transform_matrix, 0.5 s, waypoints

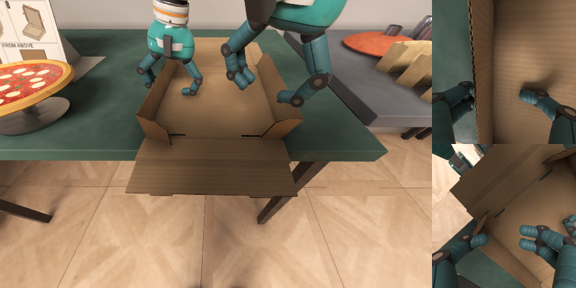R 398 -73 87, 6 5 -100, 61 79 8, 45, tips 0 -32 130, 12 31 131, -12 30 131. L 531 112 9, 1 21 -98, -2 -98 -21, 45, tips 0 31 129, 12 -31 130, -12 -31 130. Base. Head 0 50. Camera 183 0 216, 64 0 -76, 0 -100 0
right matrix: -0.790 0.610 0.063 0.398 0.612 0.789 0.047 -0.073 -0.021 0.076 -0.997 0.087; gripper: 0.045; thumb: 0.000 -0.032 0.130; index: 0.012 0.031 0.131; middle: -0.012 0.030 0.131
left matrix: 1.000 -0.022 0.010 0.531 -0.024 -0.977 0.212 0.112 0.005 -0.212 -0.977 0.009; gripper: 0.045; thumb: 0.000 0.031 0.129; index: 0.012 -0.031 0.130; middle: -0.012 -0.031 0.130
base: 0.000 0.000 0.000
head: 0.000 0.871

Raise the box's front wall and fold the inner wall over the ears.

right matrix: -0.957 0.285 0.058 0.390 0.287 0.957 0.045 -0.073 -0.043 0.060 -0.997 0.084; middle: -0.012 0.031 0.131
left matrix: 1.000 -0.020 0.006 0.530 -0.020 -0.971 0.237 0.111 0.001 -0.237 -0.972 0.000; gripper: 0.031; thumb: 0.000 0.030 0.131; index: 0.012 -0.023 0.128; middle: -0.012 -0.022 0.127
